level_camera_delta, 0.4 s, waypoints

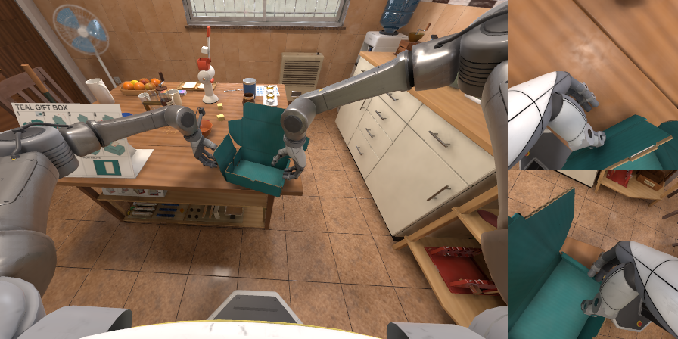R 101 468 443, -52 82 22, 79 56 -25, 43, tips 14 21 134, 25 81 135, 7 81 135, -11 81 132. L -148 512 536, 77 63 -7, 60 -77 -23, 47, tips 13 -20 134, 25 -82 136, 6 -83 135, -11 -84 131. Base. Head 2 47. Camera 572, 0 74 68, 100 0 0

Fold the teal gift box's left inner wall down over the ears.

R500509501501500501513t500500500i502510501m499515504r500500500 L518484495500500500501t500502500i500501500m500500500r500500500 B500500500
